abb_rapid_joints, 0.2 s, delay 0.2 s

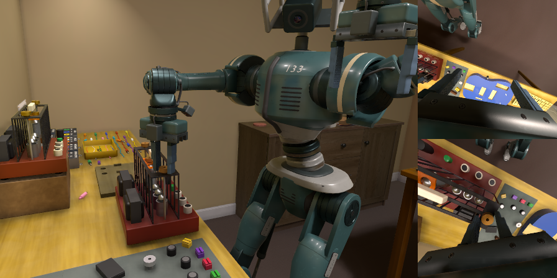R joints 88 17 -85 88 -92 94 -137, 470 -23 184, 0 0 -100, -47 88 0, 33. L joints 23 126 11 123 -42 99 -148, 252 332 408, 0 0 -100, 0 100 0, 110. Torso joints 419. Base. Camera 767 612 437, -54 -80 -25, -83 56 2
T_ROB_R: MoveAbsJ [88.0,16.8,-85.1,87.8,-92.1,94.2,-137.1], vmax, fine, tool0;
T_ROB_R: g_MoveTo 33.1;
T_ROB_L: MoveAbsJ [23.0,125.9,10.7,122.6,-41.9,98.5,-147.6], vmax, fine, tool0;
T_ROB_L: g_MoveTo 110.0;
Set_torso [418.9];
Set_base [0.0,0.0,0.0];

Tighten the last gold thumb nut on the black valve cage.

T_ROB_R: MoveAbsJ [88.1,16.5,-85.2,87.2,-91.7,94.4,-148.8], vmax, fine, tool0;
